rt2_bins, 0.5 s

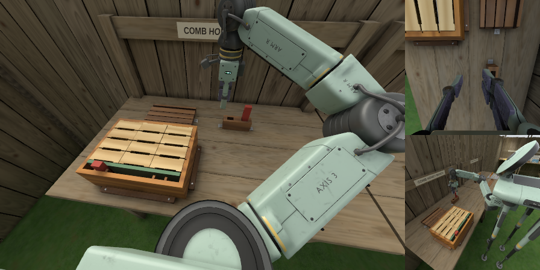R 673 -7 226, 0 0 -100, 100 -1 0, 40. Base. Head 8 49. Camera 233 11 520, 65 9 -75, 14 -99 0

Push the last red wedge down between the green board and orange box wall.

0 182 56 120 127 129 126 169 128 128 128 128 128
